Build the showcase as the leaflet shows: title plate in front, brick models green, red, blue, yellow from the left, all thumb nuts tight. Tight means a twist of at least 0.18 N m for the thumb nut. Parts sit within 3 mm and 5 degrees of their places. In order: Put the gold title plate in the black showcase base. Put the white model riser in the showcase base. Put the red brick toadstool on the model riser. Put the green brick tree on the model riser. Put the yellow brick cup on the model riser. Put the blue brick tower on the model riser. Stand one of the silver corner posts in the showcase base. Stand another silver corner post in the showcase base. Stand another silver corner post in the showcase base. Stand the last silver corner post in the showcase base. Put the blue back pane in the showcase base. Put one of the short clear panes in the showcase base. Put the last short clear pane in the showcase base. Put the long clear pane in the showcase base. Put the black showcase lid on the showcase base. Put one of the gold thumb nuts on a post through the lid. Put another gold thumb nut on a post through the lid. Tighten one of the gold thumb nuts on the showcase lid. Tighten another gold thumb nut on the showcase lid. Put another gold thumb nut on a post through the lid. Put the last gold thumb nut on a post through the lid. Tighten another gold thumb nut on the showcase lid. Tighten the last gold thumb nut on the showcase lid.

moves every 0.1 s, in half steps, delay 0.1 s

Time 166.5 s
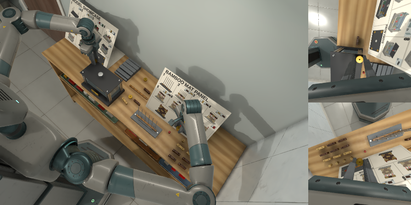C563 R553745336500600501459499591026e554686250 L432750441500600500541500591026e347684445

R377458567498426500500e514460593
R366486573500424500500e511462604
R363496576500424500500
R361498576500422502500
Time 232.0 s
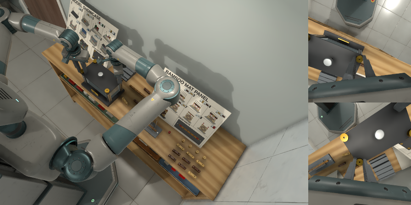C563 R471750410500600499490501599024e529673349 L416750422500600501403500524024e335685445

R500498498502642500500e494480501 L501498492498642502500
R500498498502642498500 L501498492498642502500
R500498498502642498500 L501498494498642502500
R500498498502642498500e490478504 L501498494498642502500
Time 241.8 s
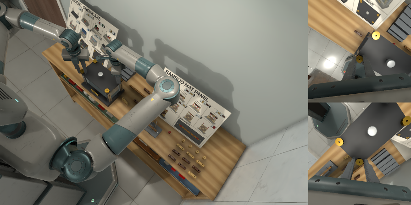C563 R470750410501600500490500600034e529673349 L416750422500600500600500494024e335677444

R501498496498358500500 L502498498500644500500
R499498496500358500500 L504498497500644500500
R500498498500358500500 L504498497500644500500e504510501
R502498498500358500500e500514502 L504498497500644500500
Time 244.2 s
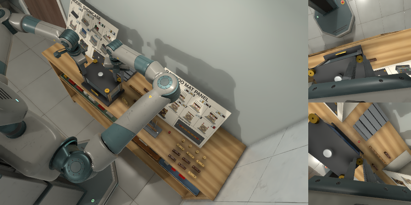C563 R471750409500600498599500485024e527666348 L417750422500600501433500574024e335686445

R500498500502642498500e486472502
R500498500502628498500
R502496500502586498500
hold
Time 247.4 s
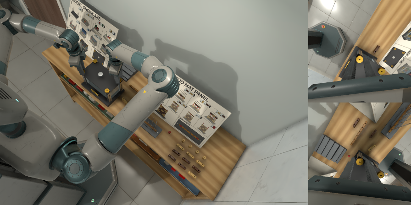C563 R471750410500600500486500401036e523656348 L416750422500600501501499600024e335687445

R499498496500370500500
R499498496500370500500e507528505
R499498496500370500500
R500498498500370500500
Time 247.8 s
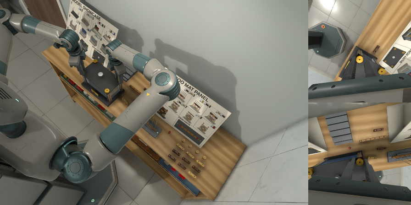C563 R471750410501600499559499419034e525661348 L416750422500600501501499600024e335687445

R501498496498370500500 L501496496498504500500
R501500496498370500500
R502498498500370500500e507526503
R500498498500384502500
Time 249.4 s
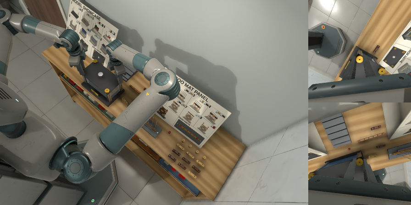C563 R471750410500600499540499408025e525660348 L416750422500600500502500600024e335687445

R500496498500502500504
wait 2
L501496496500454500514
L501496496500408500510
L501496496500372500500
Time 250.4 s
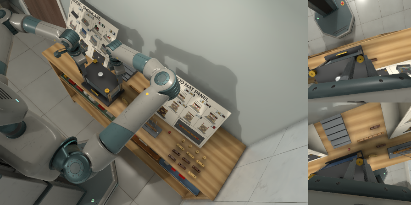C563 R471750410500600500539499408025e524659348 L417750422500600500426500568034e336686445

L498498498500360500500e500490498
L498498498502360500500
L500498498502360500500
L499498496500360500500
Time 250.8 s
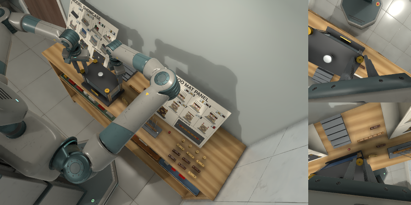C563 R471750410500600500539499408025e524660348 L417750422500600500401500490034e335684445

L500498498500360500500e502492500
L500498498500360500500
L500498498502360500500e502488500
L500498498502360500500
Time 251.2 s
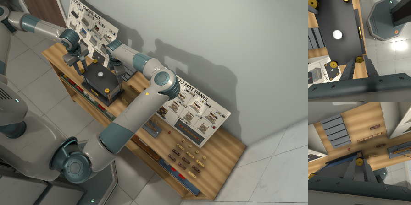C563 R471750410500600500539499408025e524659348 L417750422500600500441500419034e335682445

L500498498500360500500e502486498
L499498496500360500500
L500498498500358500500
L500496498502360500500
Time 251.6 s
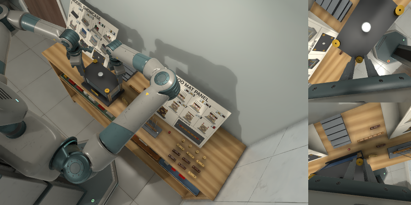C563 R471750410500600499539499408025e524660348 L417750422500600500522500402034e335680444

L500498498502360500500e502492500
L499498496502360500500
L499498496500360500500e504484497
L500498498500360500500
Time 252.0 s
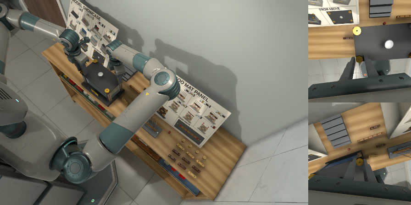C563 R471750410500600499539499408025e524660348 L417750422500600500588500452034e335678444

L500498498500360500500
L500498498500360500500
L500498498500374500500
L500498498500454500500e504494499
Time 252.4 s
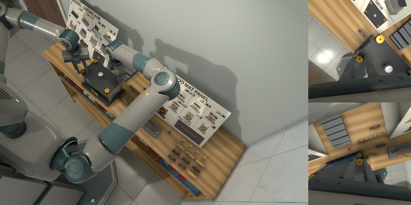C563 R471750410500600499539499408025e524660348 L417750422500600500594500533034e335676444

L500498498500544500485
L502498498500612500500
L500498498500636500500
L502498498500644500500e505516503
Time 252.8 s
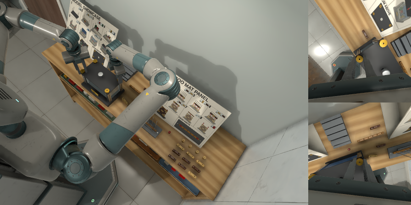C563 R471750410500600499539499408025e524660348 L416750422500600500591500541027e335676444

L502498498500644500500
L502498498500644498500
L504498497500646498500e502512502
L504498497500646498490
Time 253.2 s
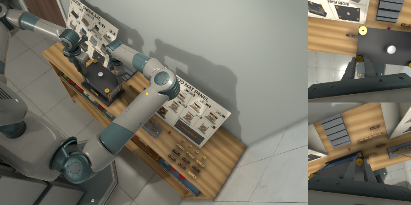C563 R471750410500600499539499408025e524660348 L416750422499600500586501449027e335679444

R500496498500502500500 L503498495500644498500
L503498495500644498500e502514502
L501498494500646500500
L501498494500646500490
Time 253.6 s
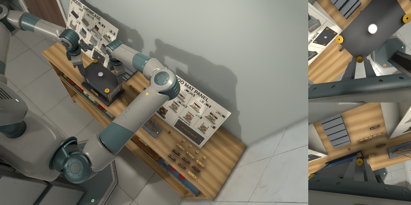C563 R471750410500600499539499408025e524659348 L416750422500600500518500402026e335681444

L501498496498646500500e502512502
L499498496498646500500
L499498496498648500490
L500498498500646500490e500514502
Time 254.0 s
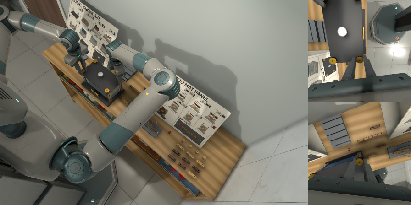C563 R471750410500600499539499408025e524660348 L417750422500600500437500423026e335682445

L500498498500646500500
L502498498500646500500
L502498498500646500490e504512501
L502498498500646500500
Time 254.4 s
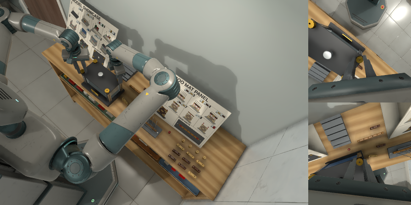C563 R471750410500600499539499408025e524660348 L416750422500600500400500498026e335685445

L504498497500636500500e502506502
L504498497500598500490
L504498497500552498490
hold
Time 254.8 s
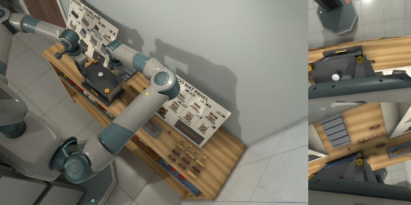C563 R471750410500600499539499408025e524660348 L416750422499600500428499569026e335686445

L503498495500504498504
hold
hold
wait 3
R500496498500528500500 L503498495500528500500
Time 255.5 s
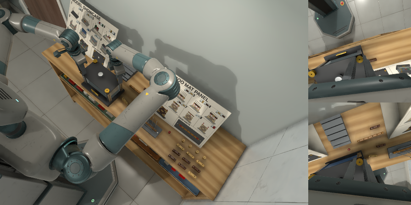C563 R471750410500600499539499408025e524660348 L416750422500600500434500575025e335686445

R500496498500552500500 L503498495500550500500
R500498498500552500500 L503498495500548500500
hold
R500498498
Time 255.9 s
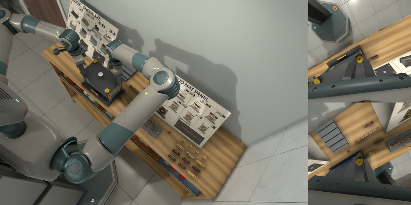C563 R471750410500600499517499401026e524659348 L416750422499600500452499588025e335686445

hold
hold
L501498494500530498500
L501498494500554498500
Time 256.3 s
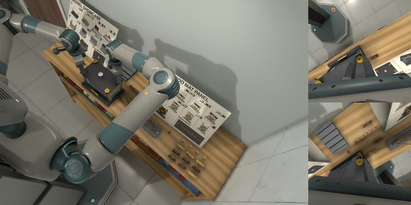C563 R471750410500600499514499401026e524658348 L416750422500600501454499589025e336687445

L501498494498552500500
hold
hold
hold
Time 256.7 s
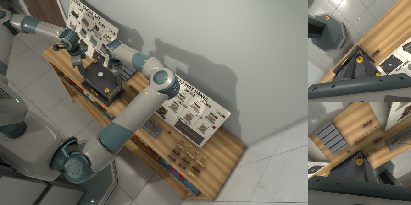C563 R471750410500600499514499401026e524658348 L416750422499600500478500598026e335687445

hold
R500498498502500500514 L503498495500500498515
R500498498502500500511 L503498495500500498511
hold
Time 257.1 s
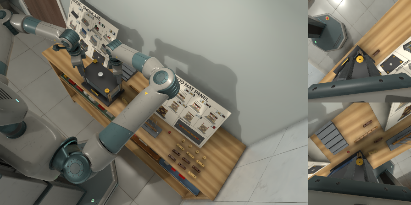C563 R471750410500600499514499401039e524658348 L417750422500600500478500598039e336687445

hold
R502494498 L498494498e500494500
R505464491 L486470498e489476496
R509434482 L469444497
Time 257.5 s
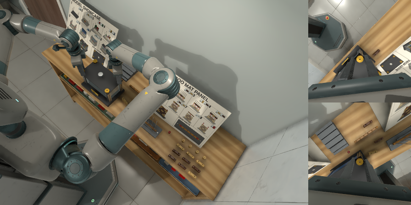C563 R471750410500600500514500401037e524658348 L417749422500600500478500598037e335687445

R524418451 L437430496
R542418422 L409426499
R553440404 L394440499
R555462404e554478410 L401452500
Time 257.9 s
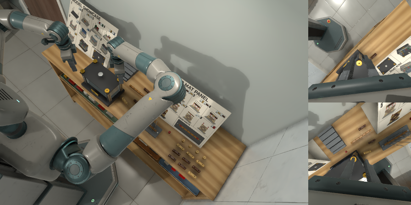C563 R475737401500600500514500401037e527652339 L405738422501600500478500598037e326681443

R546478421 L423468499
R535486441 L443478501
R518494464 L467488499
hold
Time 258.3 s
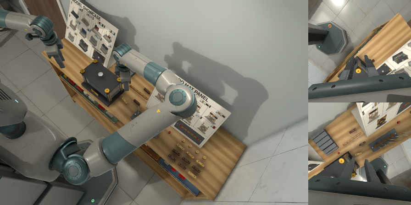C563 R483733388500600500514500401037e536649325 L392733422501600500478500598037e310679439

L496496499
hold
R502498498
hold
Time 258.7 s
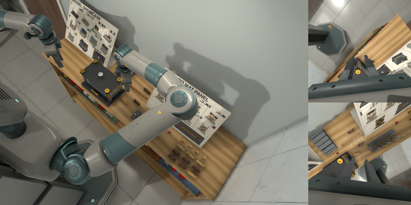C563 R483733387500600500514500401037e537648323 L391732422500600500478500598037e309679438

hold
hold
hold
hold
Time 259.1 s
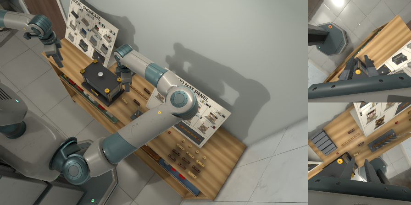C563 R484733387500600500514500401037e537648323 L391732422500600500478500598037e309679438

hold
hold
hold
hold
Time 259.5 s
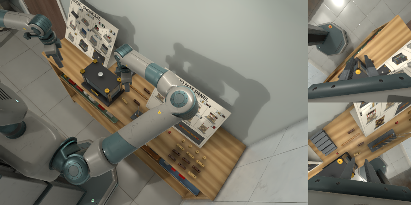C563 R484733387500600500514500401037e537648323 L391732422500600500478500598037e309679438

done
